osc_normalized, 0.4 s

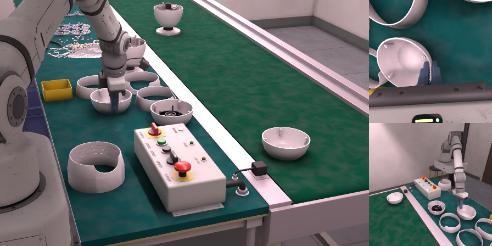R 402 633 797, 1 24 -97, -6 -97 -24, 4. Camera 95 -872 1468, 30 85 -43, 94 -33 1

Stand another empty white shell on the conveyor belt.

[0.000, 0.001, 0.041, 0.000, 0.000, 0.000, 1.00]
